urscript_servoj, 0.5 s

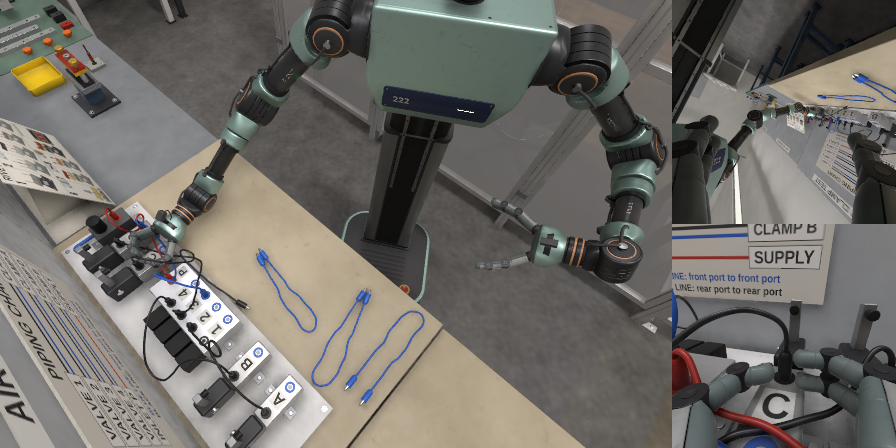R joints -8 39 53 34 34 98, 496 -654 897, 94 -33 -4, -32 -94 10, 17, tips 0 -17 127, 12 16 129, -12 17 129. L joints -14 50 116 -62 86 27, 302 188 1059, -23 -91 -34, 93 -10 -36, 126, tips 0 75 145, 12 -74 147, -12 -74 147. Torso joints 803. Base. Camera 778 -80 1780, -50 -10 -86, -22 97 2
servoj([-0.1379, 0.6879, 0.9192, 0.5927, 0.5934, 1.7052]) # right
rq_move(221) # right
set_thumb([0.000, -0.017, 0.127]) # right
set_index([0.012, 0.016, 0.129]) # right
set_middle([-0.012, 0.017, 0.129]) # right
servoj([-0.2511, 0.8807, 2.0164, -1.0833, 1.5007, 0.4664]) # left
rq_move(0) # left
set_thumb([0.000, 0.075, 0.145]) # left
set_index([0.012, -0.074, 0.147]) # left
set_middle([-0.012, -0.074, 0.147]) # left
set_torso([0.803])
set_base([0.000, 0.000, 0.0000])

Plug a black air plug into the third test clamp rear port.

servoj([-0.6010, 0.8324, 1.3561, 1.1037, 0.7490, 1.3247]) # right
rq_move(162) # right
set_thumb([0.000, -0.038, 0.141]) # right
set_index([0.012, 0.039, 0.143]) # right
set_middle([-0.012, 0.039, 0.143]) # right
servoj([-0.2531, 0.8831, 2.0187, -1.0826, 1.4979, 0.4657]) # left
